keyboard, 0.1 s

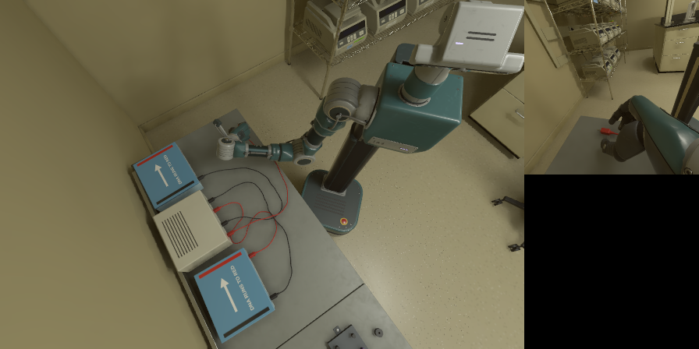R -167 994 652, -35 70 63, 87 -1 49, 17, tips 14 24 124, 15 69 126, 7 44 74, -10 40 66, -22 39 60. Base. Camera 1077, -4 92 38, 100 5 0

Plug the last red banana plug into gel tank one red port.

> d3 f13 w11 x1
